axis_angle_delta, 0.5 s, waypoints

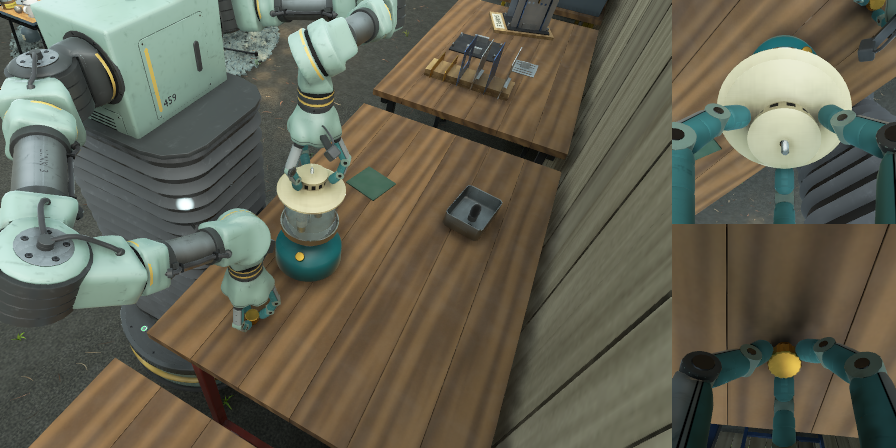R 402 -226 28, 0 0 -100, 93 -37 0, 24, tips 0 -19 147, 17 10 147, -18 10 148. L 415 -22 253, 0 0 -100, -21 -98 0, 63, tips 0 40 147, 34 -20 146, -35 -20 146. Base. Camera 707 -574 790, -26 63 -73, 88 46 7

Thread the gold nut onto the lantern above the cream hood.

right position: 0.0 0.0 0.7; gripper: 0.7; thumb: 0.0 1.1 -0.6; index: -1.3 -0.8 -0.8; middle: 1.3 -0.8 -0.8
left position: 0.0 0.0 0.0; gripper: 7.3; thumb: 0.0 0.5 0.0; index: 0.4 -0.3 0.0; middle: -0.4 -0.3 0.0
base: 0.0 0.0 0.0
